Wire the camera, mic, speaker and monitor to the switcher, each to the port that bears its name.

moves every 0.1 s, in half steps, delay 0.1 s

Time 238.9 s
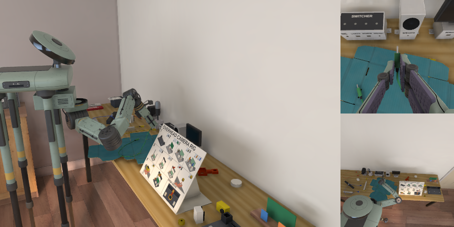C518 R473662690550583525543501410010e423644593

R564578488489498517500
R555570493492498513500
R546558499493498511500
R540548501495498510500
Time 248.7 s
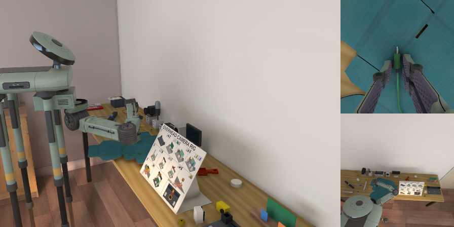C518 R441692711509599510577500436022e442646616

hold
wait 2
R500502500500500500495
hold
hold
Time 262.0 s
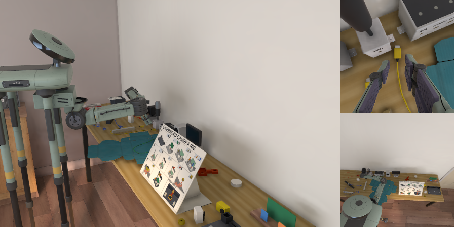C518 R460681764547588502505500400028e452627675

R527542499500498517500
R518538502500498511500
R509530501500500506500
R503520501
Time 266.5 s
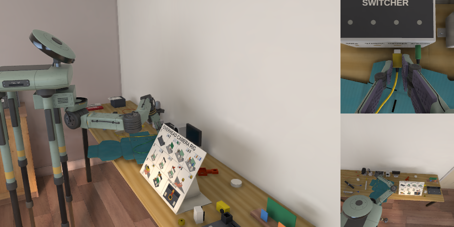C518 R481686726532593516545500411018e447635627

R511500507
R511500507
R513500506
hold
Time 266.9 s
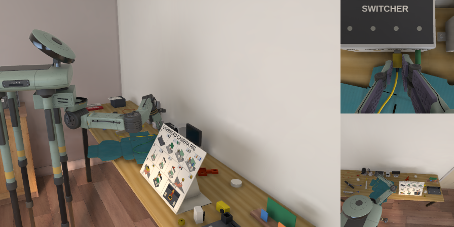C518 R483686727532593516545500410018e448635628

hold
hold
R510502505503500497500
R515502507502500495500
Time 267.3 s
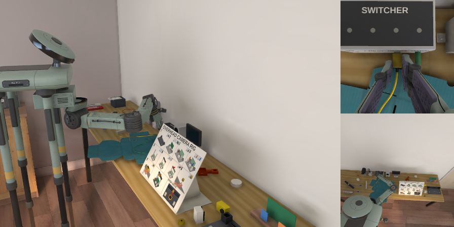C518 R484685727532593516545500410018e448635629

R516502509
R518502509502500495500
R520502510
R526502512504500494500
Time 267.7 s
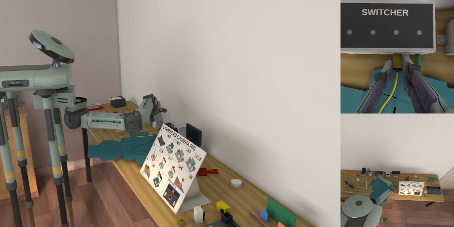C518 R484686727532593516545500411018e448635629

hold
hold
R515502507504500494500
R508502504503500497500
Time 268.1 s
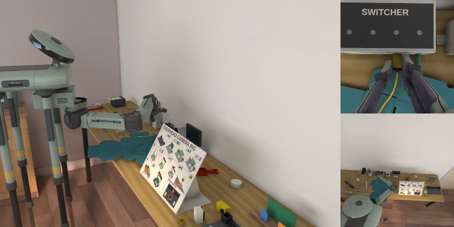C518 R484686727531594516545500411018e448635630

R503500501
R497500499
hold
hold
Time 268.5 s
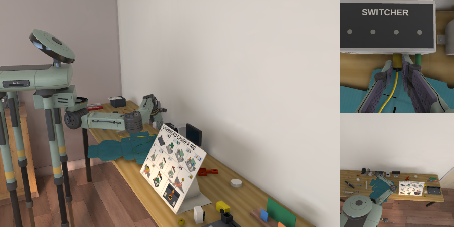C518 R484686727533593516545500411018e448635629

R498500501
hold
R497500499499500503511
hold
hold
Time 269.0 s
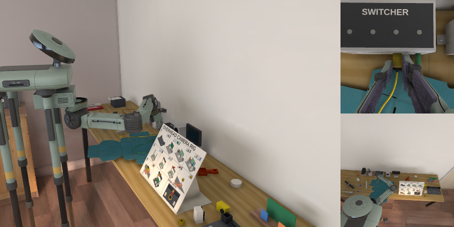C518 R484686727532593516545500411021e448635629

hold
R500500500
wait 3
R492484496500500500471e497486492
R483466495e495474493
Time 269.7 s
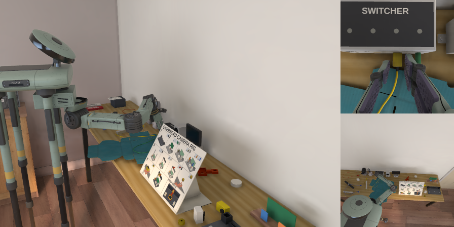C518 R484686727532593516545500411029e448635629

R470444498501502497500
R456438507502502495508
R443442531505504490500
R429458557508506487500
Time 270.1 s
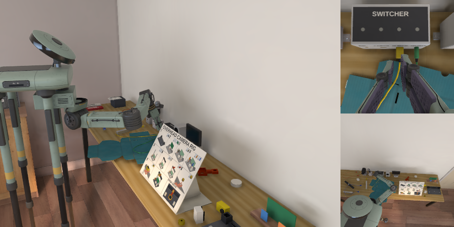C518 R478676727534593517544500410010e447629627

R427476575509508488500
R427488583507508491500e520474582
R429496587504510494500e520476599
R430502584501510497500e515478607
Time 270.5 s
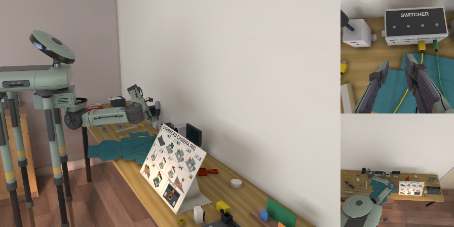C518 R463669741542588520540502408033e450624640

R429508587499510498500
R432508583497510499500
R433514581497508499500
R437518575499506498500
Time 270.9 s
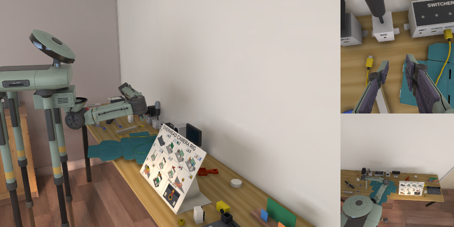C518 R447670759545588516532501405033e452620665

R447524567501504497500e485502590
R461528556501504497500
R480530539
R495530523
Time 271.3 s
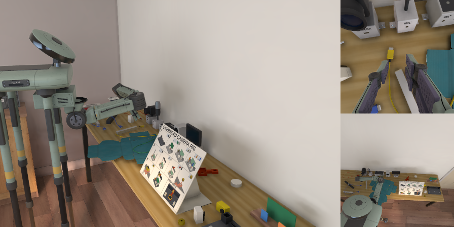C518 R436675774548587514528500404033e449621685

R501520510
hold
hold
hold
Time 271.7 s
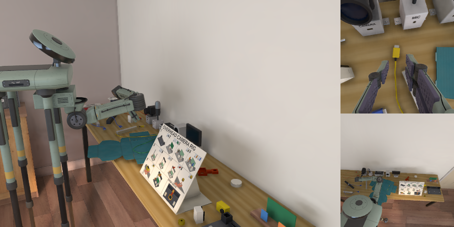C518 R435679777548587514528500404033e448623688

R510510505499502504496
R520522510498504511500
R527532512496506518500
R527534512495508521500
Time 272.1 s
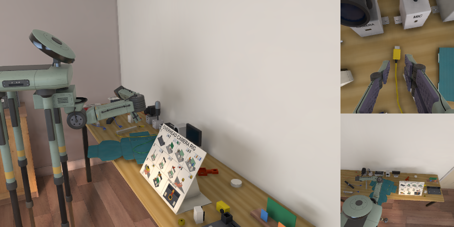C518 R438682778543589512526500403029e448625688

R523536511495508521500
R517538507496506518500
R510532503
R504524501e500504500
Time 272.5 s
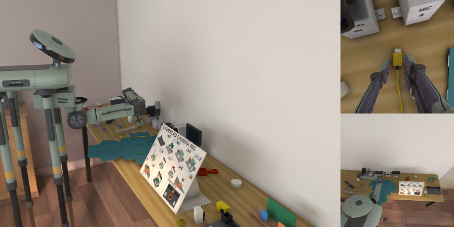C518 R443690780530595507521500402029e449632689

R500512500500500500500
R500504500
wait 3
R503500501500500500471
hold
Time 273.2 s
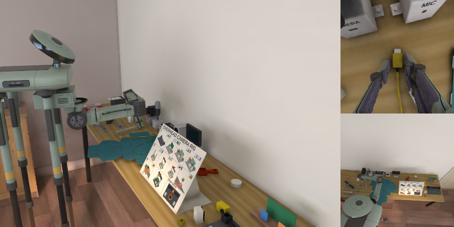C518 R443693780530595506521500402029e449633689

hold
hold
hold
hold
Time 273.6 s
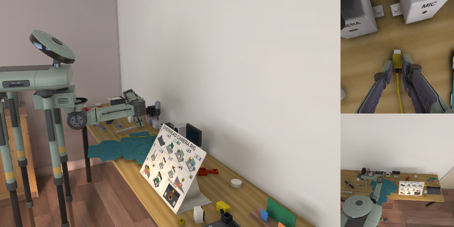C518 R443693780530595506521500402019e449633689

hold
hold
hold
hold
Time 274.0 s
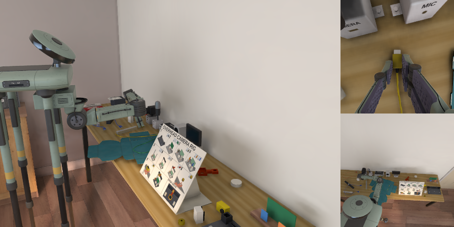C518 R443693780530595506521500402018e449633689

R497480499
R493460498
R483438500
R470424500
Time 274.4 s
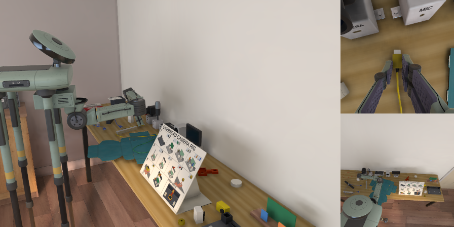C518 R443688780530595507521500402018e449631689

R454412501502500499500
R444408503e485448518
R436408506502500499500e481446524
R432410507504498499500e479450524
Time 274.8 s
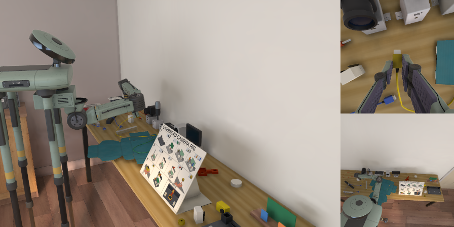C518 R434671780531595508521501402018e447622691

R431412503504496499500e478450521
R432414494504496499500
R436412476506498498500
R450418454507496495500
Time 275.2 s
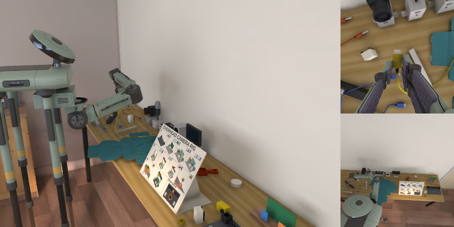C518 R419651780532594511523504403018e442611695

R475432430507496495500
R498448411505496496500e518480424
R524466398505496496500e521478391
R544480395504496494500e516478371
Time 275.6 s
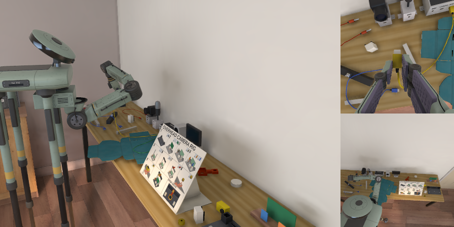C518 R413636767534592518526509404018e443605686

R556492400502496493500e515498374
R563500403500496494500e512518379
R567508406500496494500e498510367
R571512407498496494500e489516368
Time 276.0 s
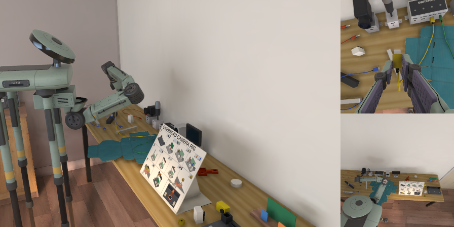C518 R423634746538590522530510405018e447604660

R568514410496496495500e480516378
R572520411494496496500e472520378
R572522415494496496500e473532393
R572526415494496496500e463532396
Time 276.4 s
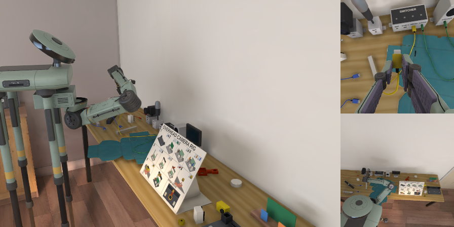C518 R438637726541589521534507406018e443608632

R570530416494496496500e453526398
R569532418493496498500e456534412
R571534418494496500500e461546427
R571538420494496500500
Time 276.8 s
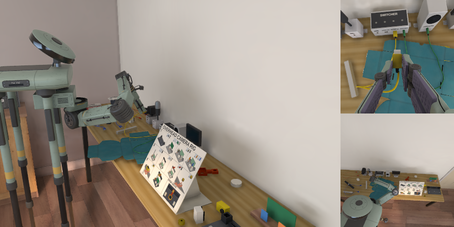C518 R454643709542589519537503407018e435615611

R569540420492496503500
R568540423492496503500
R561534434495496504500e470534464
R552530443497498503500
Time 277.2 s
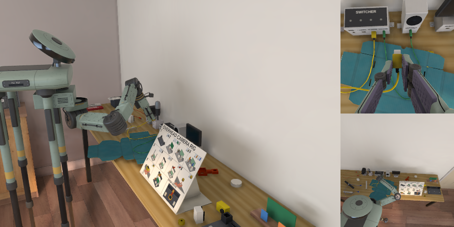C518 R469651692540590516540499408018e428627598

R538522459496498501500
R526516472
R511506488498500501500
hold
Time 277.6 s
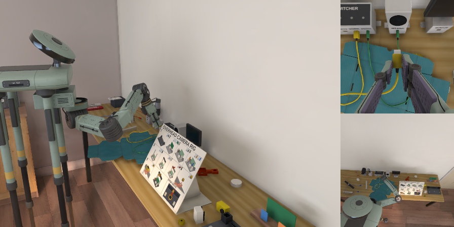C518 R478656682538591515542498409018e424632594

hold
R500500500
R502500499
R508506499500498500500e497496497
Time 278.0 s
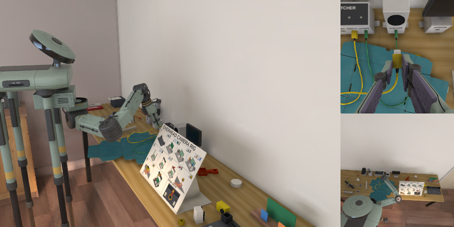C518 R478657682538591515542497409018e424632594

R522522496499496503500e497494497
R544542487499494504500e492486494
R568562472500494506500e487474492
R586578450498494507500e484466491
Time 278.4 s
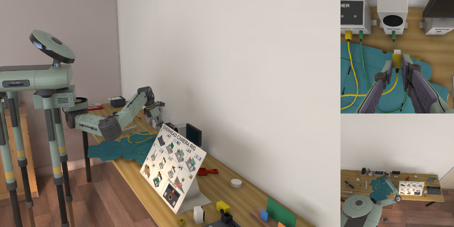C518 R485663680535592516545498411018e423630594

R595584426498496507500e485462495
R594580405498500507500e489464498
R581564399499504504500e491472499
R562548410499504503500e496482501
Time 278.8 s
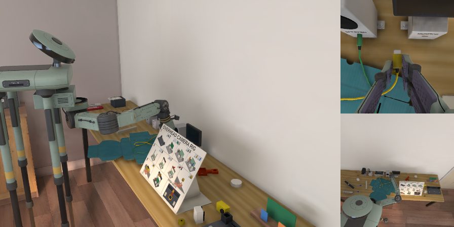C518 R504680664529595515546500411018e421623593

R539528437499504503500e499488503
R520512467e499488503
R507502489e498492501
hold
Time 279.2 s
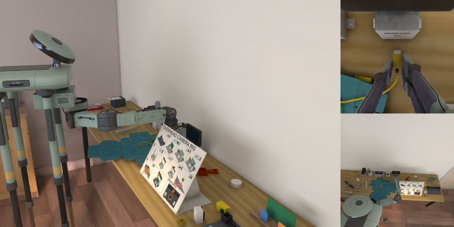C518 R512685653527595514545500410018e421620593

hold
R506502506
R514502510
R521504512
R521502512499498498500
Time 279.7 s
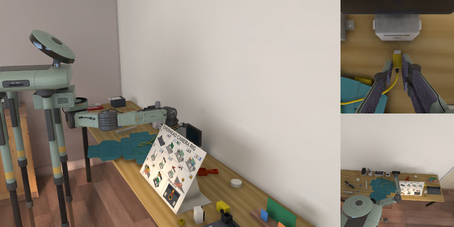C518 R513686654527595514544500410018e422621594

R519500510
R513500508
R513500506
R512500504
